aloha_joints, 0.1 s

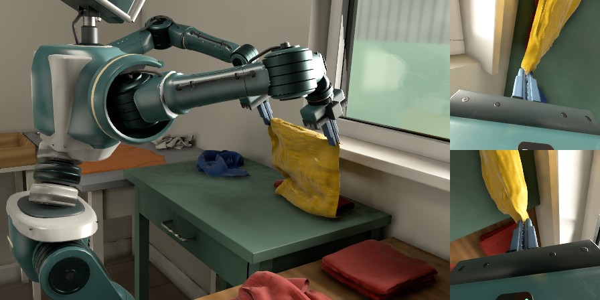R joints 116 56 -111 102 -97 67 -43, 557 -287 1040, 48 0 -87, 87 1 48, 2. L joints 117 6 -112 82 90 -69 -12, 559 -22 1045, 49 1 -87, -87 -1 -49, 2. Torso joints 378. Base. Camera -340 -1106 1291, 55 80 -24, 83 -56 4
[2.034, 0.102, -1.948, 1.436, 1.576, -1.196, -0.215, 0.02, 2.022, 0.981, -1.940, 1.776, -1.692, 1.173, -0.752, 0.02, 0.378, 0.000, 0.000, 0.000]

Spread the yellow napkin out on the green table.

[2.020, 0.112, -1.962, 1.528, 1.544, -1.186, -0.129, 0.01, 2.002, 1.033, -1.956, 1.870, -1.736, 1.164, -0.701, 0.00, 0.378, 0.000, 0.000, 0.000]
